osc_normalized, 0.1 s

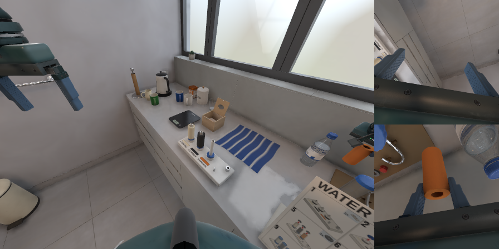R 440 -720 217, 18 -47 -87, 93 36 0, 41. L 379 316 462, 0 0 -100, 0 100 0, 110. Base. Camera 115 -1 606, 79 -1 -62, -1 -100 0

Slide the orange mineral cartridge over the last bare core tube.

[0.037, 0.115, 0.067, -0.003, -0.001, 0.075, 0.45, 0.000, 0.000, 0.000, 0.000, 0.000, 0.000, -1.00, 0.000, 0.000, 0.000]
